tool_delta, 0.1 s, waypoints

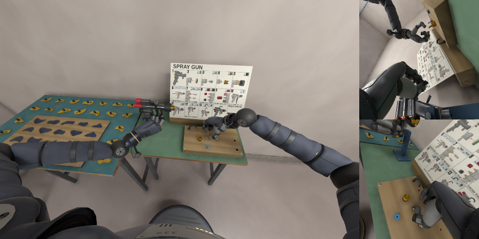R 149 520 367, -16 98 -10, -56 0 83, 11, tips 17 29 107, 17 65 108, 6 44 74, -10 40 66, -21 39 59. L -107 430 411, 16 -1 99, -96 23 16, 1, tips 19 -38 124, 22 -54 125, 8 -54 125, -10 -43 56, -22 -42 51. Base. Camera 1393, 0 74 67, 100 0 0

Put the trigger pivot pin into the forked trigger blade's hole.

R499498511499499500499t500500500i500500500m500500499r500500500l500500499 L495499500501499500499t499473488i499512495m497513493r500500500l501500500 B500500500
